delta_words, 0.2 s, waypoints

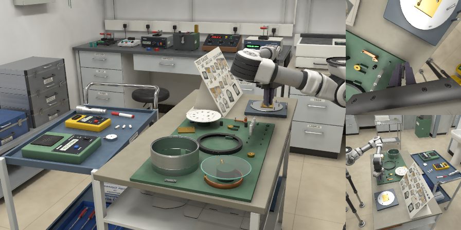R 414 530 1578, 0 100 -1, 92 0 39, 10. Base. Camera 632, -1 35 94, 100 2 0

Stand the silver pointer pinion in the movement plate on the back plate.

R right 32 down 4 away 149 cw 45 close 10 B500500500
